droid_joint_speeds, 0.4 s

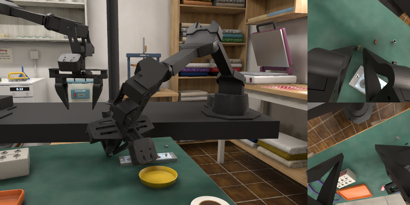R joints 62 28 77 -1 76 63, 287 -48 114, 0 -2 -100, 1 100 -2, 66. L joints 40 55 55 34 84 64, 392 46 16, -49 -31 -81, -53 85 0, 17. Camera 975 112 240, -98 7 -17, 7 100 0

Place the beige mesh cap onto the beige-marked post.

[0.00, 0.00, 0.00, 0.00, 0.00, 0.00, 0.00, 0.00, 0.00, 0.03, 0.00, -0.02, -0.01, 0.74]
